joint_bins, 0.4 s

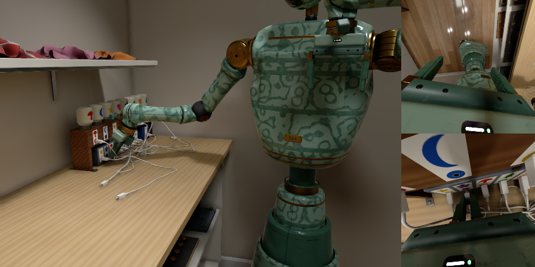R joints -5 37 33 85 41 -87 68, 311 -697 36, 18 -48 -86, -94 -35 0, 11. L joints 117 42 -87 133 -101 112 -125, 295 141 359, 0 0 -100, 0 -100 0, 110. Torso joints 406. Base. Camera 1132 300 412, -81 -55 -22, -56 83 0

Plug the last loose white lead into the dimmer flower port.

138 135 123 110 126 137 122 0 128 126 128 126 128 128 128 255 128 128 128 128
